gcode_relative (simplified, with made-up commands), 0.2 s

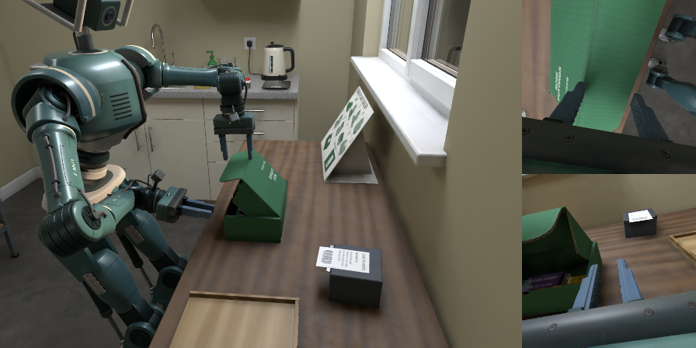R 369 -163 116, 98 1 -18, 1 -100 4, 24. L 418 27 198, 6 1 -100, -100 0 -6, 63. Base. Camera 619 -1022 618, -12 90 -41, 99 12 -2

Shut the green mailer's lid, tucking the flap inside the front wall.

T1 G91 G1 X20.0 Y-12.4 Z-1.5 A-4.8 B5.6 C1.4 S23.9
T2 G91 G1 X0.0 Y0.0 Z0.0 A0.0 B0.0 C0.0 S63.2
